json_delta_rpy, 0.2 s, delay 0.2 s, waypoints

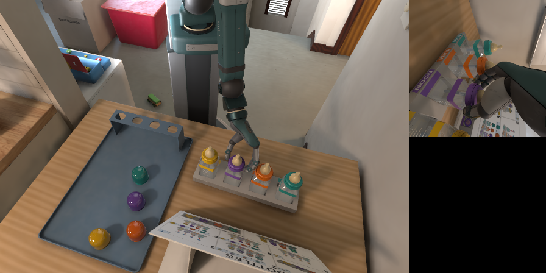R 609 56 128, 44 -42 -80, 69 72 0, 54, tips 15 13 124, 21 81 126, 4 82 125. Base. Camera 1001 -118 812, -59 10 -80, 14 99 2

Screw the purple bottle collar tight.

{"arm": {"position": {"x": 2.2, "y": -1.1, "z": -0.9}, "rotation": {"roll": 12.4, "pitch": 11.5, "yaw": -14.5}, "grip": 0.35, "thumb": {"thumb_x": 1.1, "thumb_y": 10.5, "thumb_z": -1.0}, "index": {"index_x": 0.0, "index_y": -7.5, "index_z": -1.0}, "middle": {"middle_x": 0.0, "middle_y": -4.5, "middle_z": 0.0}}}
